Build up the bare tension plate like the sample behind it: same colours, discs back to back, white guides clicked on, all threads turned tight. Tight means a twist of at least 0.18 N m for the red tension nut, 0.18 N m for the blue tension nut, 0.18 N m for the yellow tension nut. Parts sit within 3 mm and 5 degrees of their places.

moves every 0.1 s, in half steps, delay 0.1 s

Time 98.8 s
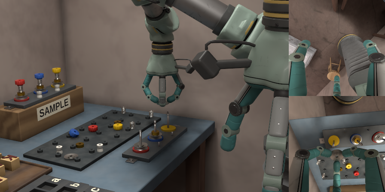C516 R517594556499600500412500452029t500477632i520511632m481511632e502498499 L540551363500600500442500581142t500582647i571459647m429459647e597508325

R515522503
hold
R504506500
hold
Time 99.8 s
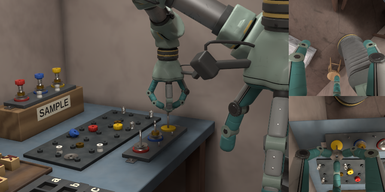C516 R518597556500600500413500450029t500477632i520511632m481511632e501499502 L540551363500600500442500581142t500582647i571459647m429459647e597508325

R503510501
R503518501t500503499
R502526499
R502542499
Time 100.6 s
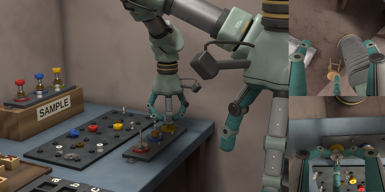C516 R518608557500600500413500450029t500477632i520511632m481511632e499504506 L540551363500600500442500581142t500582647i571459647m429459647e597508325

R504516498
hold
hold
hold
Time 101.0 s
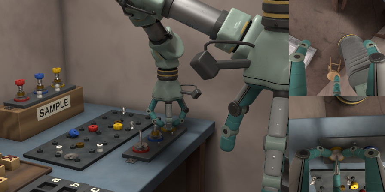C516 R518612557500600500413500450029t500477632i520511632m481511632e499507508 L540551363500600500442500581142t500582647i571459647m429459647e597508325

Rt500502499i495498498m505498497
Rt500501500i498499499m502499499
Rt500499500i501500500m499500500
Rt500497500i502501500m498501500
Rt500496500i504502500m497502500
Rt500493500i506504500m493504500
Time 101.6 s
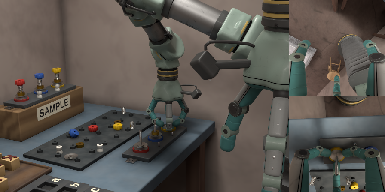C516 R519612557500600500413500450032t500475632i521512632m480511632e499507508 L540551363500600500442500581142t500582647i571459647m429459647e597508325

Rm494504500
hold
R503494501
R503482501
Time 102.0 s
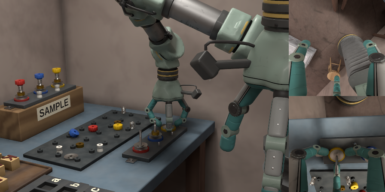C516 R519612557500600500413500450045t500469632i526515632m474515632e499507508 L540551363500600500442500581142t500582647i571459647m429459647e597508325

R502462499
R502428499
R498402496501504502500
R475400479500512500500
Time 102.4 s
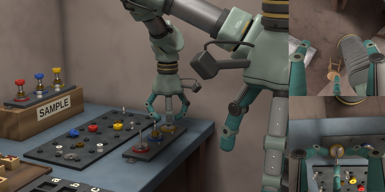C516 R518605557500600500413500450046t500469632i526515632m473515633e499504506 L540551363500600500442500581142t500582647i571459647m429459647e597508325

R446418459500520500500e497474402
R416448436500526500500
R396474422500530500500
R387492413500530500500
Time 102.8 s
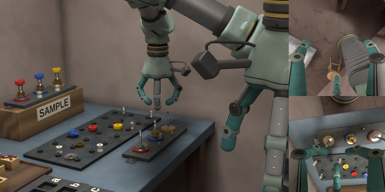C516 R509593550499600501408500460046t500469632i526515632m473515633e500499492 L540551363500600500442500581142t500582647i571459647m429459647e597508325

R384498411500530500500e478552383
R384500411500530500500e484554390
R384500411498532501500e490554401
R384502411498532501500e492560409
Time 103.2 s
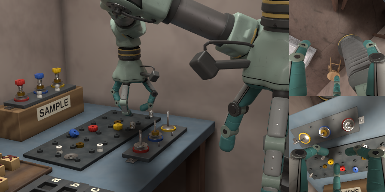C516 R488593535500600501402500478046t500469632i526515632m473515633e495509469 L540551363500600500442500581142t500582647i571459647m429459647e597508325

R383502409498530501500e495560419
R383502409498530501500e497560427
R384502411500530500500e498560437
R387510413501530502500e496564450
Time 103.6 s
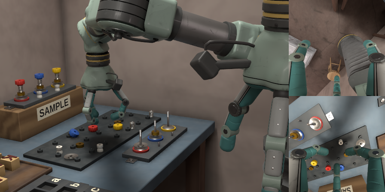C516 R468593520501600501400501495046t500469632i526515632m473515633e495518457 L540551363500600500442500581142t500582647i571459647m429459647e597508325

R398522421501528502500
R428536443499524503500
R460546467498516501500
R486540487498510501500
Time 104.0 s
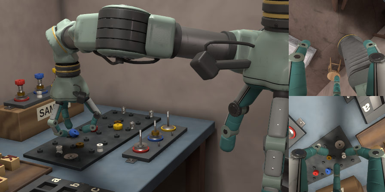C516 R455597511500600501400500508046t500469632i526515632m473515633e494526453 L540551363500600500442500581142t500582647i571459647m429459647e597508325

R498526496
hold
R503502501
hold
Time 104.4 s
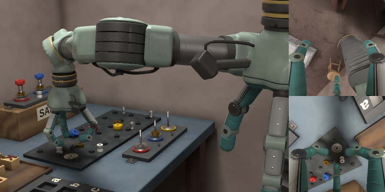C516 R454602510500600500401500511046t500469632i526515632m473515633e493531453 L540551363500600500442500581142t500582647i571459647m429459647e597508325

hold
hold
R504506503t500498501i502501501m498501501
R505518504
R507536505i502501501
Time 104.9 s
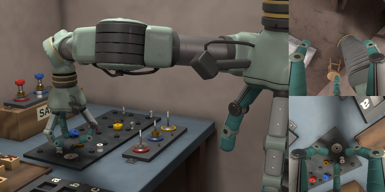C516 R454603510500600500401500511048t500468633i528516633m472516633e493532453 L540551363500600500442500581142t500582647i571459647m429459647e597508325

R505548504
R504548503
R504540503
hold
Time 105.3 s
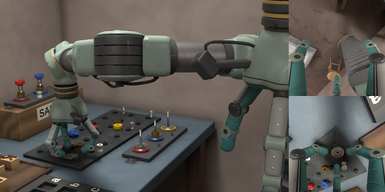C516 R454610511500600500401500511050t500467633i528516633m472516633e492537453 L540551363500600500442500581142t500582647i571459647m429459647e597508325

R504510500
hold
hold
hold
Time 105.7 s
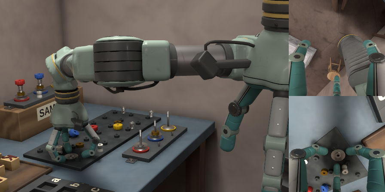C516 R455613511500600500401500511050t500467633i528516633m472516633e492539453 L540551363500600500442500581142t500582647i571459647m429459647e597508325

Rt500505499i496498499m504498499
Ri495497499
Rm504498499
Ri495497500m505497500
Rt500502500i496497500
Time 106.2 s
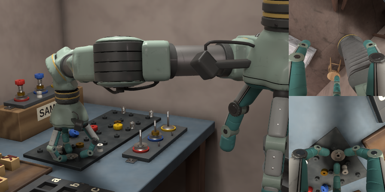C516 R455613511500600500401500511040t500472632i524514633m475514633e492539453 L540551363500600500442500581142t500582647i571459647m429459647e597508325

Rt500506500i496498500m504498500
Rt500505500i495498500m504497500
Rt500504500i496498500m504497500
Rt500503500i500500499m501500500
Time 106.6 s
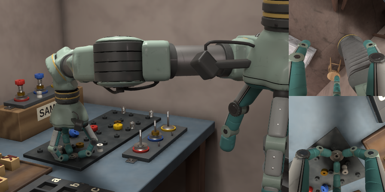C516 R455613511500600500401500511030t500477633i520511633m480511633e492539453 L540551363500600500442500581142t500582647i571459647m429459647e597508325

Rt500500499i497498498m503499498
Rt500501498i495497497m505498496
hold
R502496499
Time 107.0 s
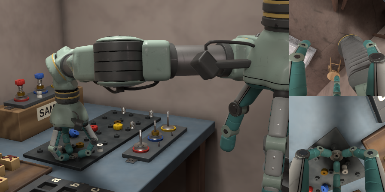C516 R455613511500600500401500511029t500477632i519510632m481511632e492539453 L540551363500600500442500581142t500582647i571459647m429459647e597508325

R502484499t500503499i494498498m505497498
R503468501t500503498i493498497m506497497
R504436503501494502500t500504498i493497496e506452499
R510410506501488502500i492497495m508496496e509426504
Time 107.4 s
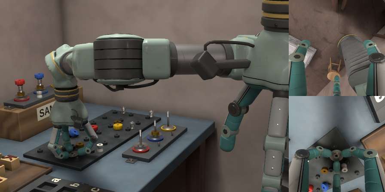C516 R455609511500600500401500510029t500477632i519510632m481511632e492536453 L540551363500600500442500581142t500582647i571459647m429459647e597508325

R531394520500482500500
R557396538500476500500t500505497i491496495
R586424558500472500500
R606454575500470500500
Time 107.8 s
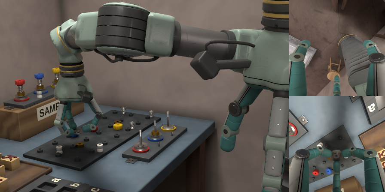C516 R461594516499600501400499498028t500477632i519510632m481511632e495521455 L540551363500600500442500581142t500582647i571459647m429459647e597508325

R621480585500470500500e507436551
R627492588499470498500e505440563
R627496588499468498500e506442574
R629498587500468500500e508446582
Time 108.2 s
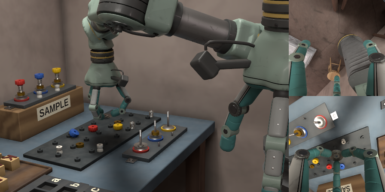C516 R478592528499600500401499484028t500477632i519510632m481511632e495513462 L540551363500600500442500581142t500582647i571459647m429459647e597508325

R629498587502468499500e511448592
R629498587502470499500
R627498588502470499500
R625498585500470500500
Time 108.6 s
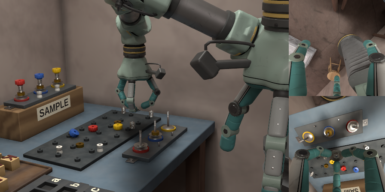C516 R498592542499600500406499467028t500477632i519510632m481511632e497504477 L540551363500600500442500581142t500582647i571459647m429459647e597508325

R615504579499472498500e528464610
R601510568501474497500
R570520546502482499500
R541526526502490499500
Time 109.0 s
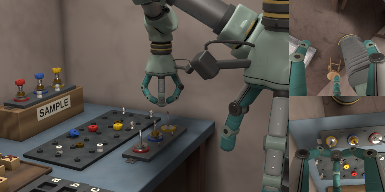C516 R517593555499600500412499452028t500477632i519510632m481511632e502497498 L540551363500600500442500581142t500582647i571459647m429459647e597508325

R518524508
R508516502
hold
hold
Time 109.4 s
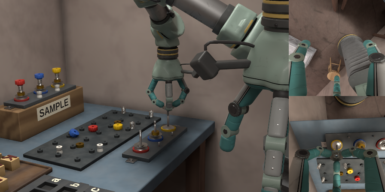C516 R519597556500600500413500450028t500477632i519510632m481511632e502498501 L540551363500600500442500581142t500582647i571459647m429459647e597508325

hold
R502498499
Rm508495495
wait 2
R500498500
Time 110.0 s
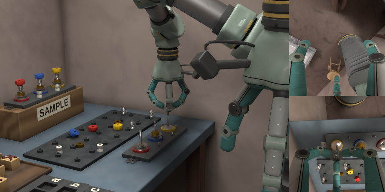C516 R519597556500600500413500451028t500477632i519510632m481510632e502498501 L540551363500600500442500581142t500582647i571459647m429459647e597508325

hold
R499498498
R500500500
R500504500
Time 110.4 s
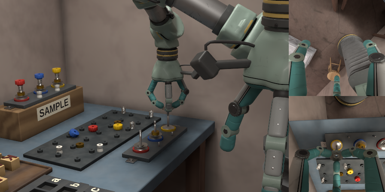C516 R518597556500600500413500451028t500477632i519510632m481510632e502499501 L540551363500600500442500581142t500582647i571459647m429459647e597508325

R502508499
R502516499
R504526498
R502540499
